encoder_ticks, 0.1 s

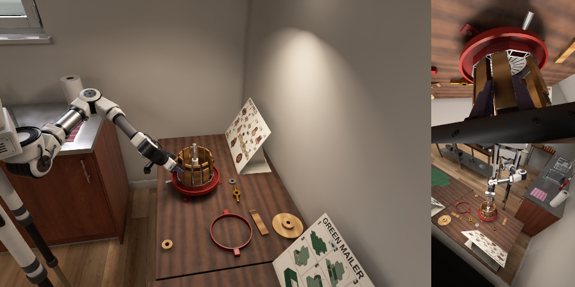R joints -41 103 103 124 125 71 85, 753 -122 936, 60 2 -80, -3 100 0, 32. Torso joints 669. Base. Camera 302 -956 1730, 52 64 -57, 79 -62 2
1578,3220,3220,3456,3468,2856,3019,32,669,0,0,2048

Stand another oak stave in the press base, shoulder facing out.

1584,3206,3240,3452,3493,2851,3009,0,669,0,0,2048
